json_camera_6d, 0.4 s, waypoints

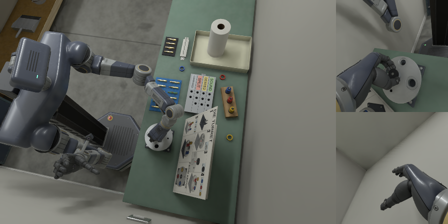R -279 185 712, 73 20 -66, -57 -36 -74, 96, tips 15 -12 123, 21 106 124, 4 106 125, -13 107 122, -28 104 102. L -56 126 1205, 5 33 94, 79 -59 16, 26, tips 21 -26 124, 24 -66 124, 5 -68 125, -10 -41 57, -22 -42 51. Base. Camera 1271, -6 -33 -94
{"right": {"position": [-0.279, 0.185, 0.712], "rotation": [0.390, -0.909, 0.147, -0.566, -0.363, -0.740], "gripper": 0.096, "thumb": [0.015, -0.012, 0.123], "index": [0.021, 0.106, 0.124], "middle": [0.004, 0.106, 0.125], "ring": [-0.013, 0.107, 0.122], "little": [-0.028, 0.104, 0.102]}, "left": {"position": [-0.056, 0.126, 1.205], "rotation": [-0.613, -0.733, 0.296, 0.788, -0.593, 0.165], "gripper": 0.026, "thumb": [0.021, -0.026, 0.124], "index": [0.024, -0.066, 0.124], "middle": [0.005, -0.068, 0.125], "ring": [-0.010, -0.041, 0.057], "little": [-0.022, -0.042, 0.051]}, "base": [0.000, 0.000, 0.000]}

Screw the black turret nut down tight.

{"right": {"position": [-0.279, 0.186, 0.712], "rotation": [0.390, -0.909, 0.146, -0.566, -0.362, -0.741], "gripper": 0.096, "thumb": [0.015, -0.012, 0.123], "index": [0.021, 0.106, 0.124], "middle": [0.004, 0.106, 0.125], "ring": [-0.013, 0.107, 0.122], "little": [-0.028, 0.104, 0.102]}, "left": {"position": [-0.055, 0.127, 1.205], "rotation": [-0.877, -0.433, 0.208, 0.476, -0.838, 0.266], "gripper": 0.037, "thumb": [0.018, -0.020, 0.124], "index": [0.024, -0.073, 0.125], "middle": [0.005, -0.073, 0.125], "ring": [-0.010, -0.041, 0.059], "little": [-0.022, -0.041, 0.054]}, "base": [0.000, 0.000, 0.000]}
